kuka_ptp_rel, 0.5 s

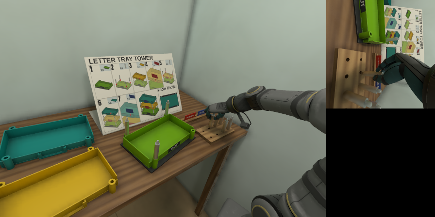R joints 40 -13 -9 125 46 36 -114, 367 -256 78, 21 -49 -85, 92 38 1, 9, tips 12 29 105, 18 50 105, 3 50 104. Torso joints 326. Camera 172 360 450, 52 -68 -51, -75 -66 12

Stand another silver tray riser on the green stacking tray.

PTP_REL {A1 -2.14, A2 -6.71, A3 6.16, A4 -1.31, A5 -6.97, A6 8.02, A7 11.78}
GRIP(0.0)
